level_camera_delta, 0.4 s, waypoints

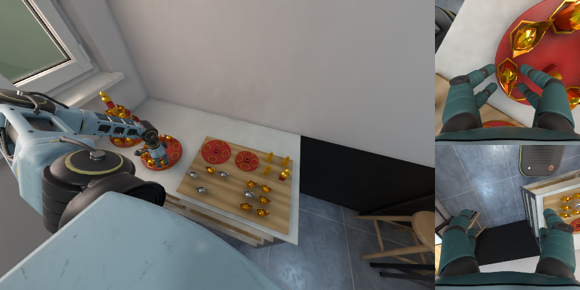R 444 334 -90, 0 100 0, -81 0 59, 112, tips 19 -66 131, 19 66 131, -19 66 131, -19 -66 131. L -282 642 399, 0 100 1, -41 -1 91, 37, tips 19 27 131, 19 -26 131, -19 -26 131, -19 26 131. Base. Head 36 52. Camera 1455, 0 79 62, 100 0 0

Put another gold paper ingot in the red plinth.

R500500499499500500500t500500500i500500500m500500500r500500500 L538441483500501499506t500503500i500496500m500496500r500504500 B500500500 E500500
